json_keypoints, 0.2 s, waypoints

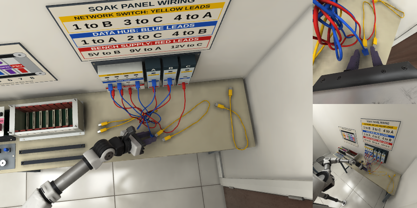R 650 -184 30, 11 -81 -58, -77 -44 46, 31. Base. Camera 491 -165 1189, 24 -6 -97, -25 -97 0
{"arm": {"points": [636.5, -87.2, 99.9, 669.6, -172.7, 18.5, 630.3, -194.9, 41.6]}, "base": [0.0, 0.0, 0.000]}

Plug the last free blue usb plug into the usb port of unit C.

{"arm": {"points": [636.0, -88.1, 100.0, 669.2, -173.6, 18.5, 629.9, -195.8, 41.7]}, "base": [0.2, 0.0, 0.000]}
